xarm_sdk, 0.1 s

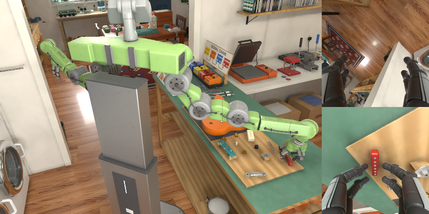R 281 -732 43, 32 11 -94, -32 95 0, 32, tips 19 -24 146, 18 24 147, -18 24 147, -18 -24 147. L 332 789 306, 49 23 -84, -87 19 -45, 126, tips 18 74 147, 18 -74 147, -18 -74 147, -18 74 147. Base. Camera -853 -570 966, 76 38 -52, 42 -91 -5
right.set_servo_cartesian([281.4, -732.2, 43.3, 179.8, 19.6, -161.4])
right.set_gripper_position(215)
right.move_thumb(18.5, -23.9, 146.5)
right.move_index(18.4, 24.0, 146.6)
right.move_middle(-18.4, 23.7, 146.6)
right.move_ring(-18.4, -23.7, 146.6)
left.set_servo_cartesian([332.4, 789.1, 306.3, -151.6, 17.3, -93.4])
left.set_gripper_position(850)
left.move_thumb(18.4, 74.0, 146.6)
left.move_index(18.4, -74.1, 146.5)
left.move_middle(-18.4, -74.1, 146.5)
left.move_ring(-18.4, 74.1, 146.5)
base.move(0.0, 0.0, 0.0)

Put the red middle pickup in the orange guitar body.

right.set_servo_cartesian([281.2, -732.1, 43.5, 179.9, 19.5, -161.4])
right.set_gripper_position(187)
right.move_thumb(18.5, -20.9, 146.5)
right.move_index(18.4, 21.0, 146.6)
right.move_middle(-18.4, 20.7, 146.6)
right.move_ring(-18.4, -20.7, 146.6)
left.set_servo_cartesian([332.3, 789.3, 306.1, -151.6, 17.2, -93.3])
base.move(0.1, 0.1, 0.0)
